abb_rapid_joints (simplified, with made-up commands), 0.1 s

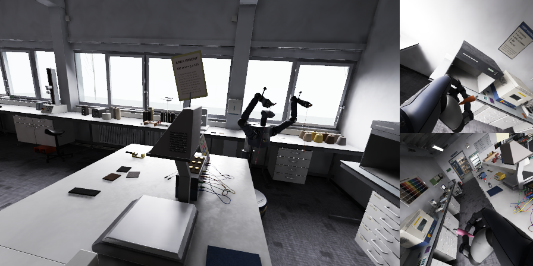R joints 159 59 -79 88 -100 107 -68, 389 -372 673, 82 44 -38, 43 -90 -10, 2, tips 18 34 106, 19 57 108, 7 44 64, -10 43 57, -22 41 52. L joints 148 57 -63 89 -107 113 -69, 391 372 673, 82 -43 -38, -42 -90 10, 2, tips 18 -34 107, 19 -56 108, 7 -45 63, -10 -43 56, -22 -42 51. Torso joints 720. Base. Camera 1297 -1856 761, -79 56 -25, 56 82 7
T_ROB_R: MoveAbsJ [158.7,58.9,-78.8,88.4,-100.1,106.9,-67.8], v10, fine, tool0;
T_ROB_R: g_MoveTo 1.6;
T_ROB_R: Set_thumb [18.1,34.0,106.3];
T_ROB_R: Set_index [19.1,56.8,108.4];
T_ROB_R: Set_middle [6.5,44.4,63.7];
T_ROB_R: Set_ring [-10.0,43.2,56.7];
T_ROB_R: Set_little [-22.1,41.1,51.7];
T_ROB_L: MoveAbsJ [148.0,56.8,-63.5,88.5,-107.2,113.0,-68.7], v10, fine, tool0;
T_ROB_L: g_MoveTo 1.8;
T_ROB_L: Set_thumb [18.4,-33.8,106.7];
T_ROB_L: Set_index [19.1,-56.3,107.8];
T_ROB_L: Set_middle [6.7,-44.9,63.2];
T_ROB_L: Set_ring [-9.7,-43.2,56.2];
T_ROB_L: Set_little [-21.5,-41.7,51.3];
Set_torso [720.2];
Set_base [0.0,0.0,0.0];

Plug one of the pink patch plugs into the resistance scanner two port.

T_ROB_R: MoveAbsJ [158.7,58.9,-78.7,88.6,-100.1,107.0,-67.6], v150, fine, tool0;
T_ROB_R: g_MoveTo 0.0;
T_ROB_R: Set_thumb [18.6,38.4,104.7];
T_ROB_R: Set_index [19.2,52.5,105.5];
T_ROB_R: Set_middle [6.5,44.4,63.8];
T_ROB_R: Set_ring [-10.3,42.9,56.0];
T_ROB_R: Set_little [-21.8,41.0,51.9];
T_ROB_L: MoveAbsJ [148.1,56.9,-63.4,88.7,-107.1,113.2,-68.6], v300, fine, tool0;
T_ROB_L: g_MoveTo 0.2;
T_ROB_L: Set_thumb [19.0,-38.1,104.3];
T_ROB_L: Set_index [19.4,-51.4,105.3];
T_ROB_L: Set_middle [6.7,-44.9,63.3];
T_ROB_L: Set_ring [-9.8,-43.3,56.0];
T_ROB_L: Set_little [-21.2,-41.7,51.5];
Set_base [38.1,-0.6,-1.8];
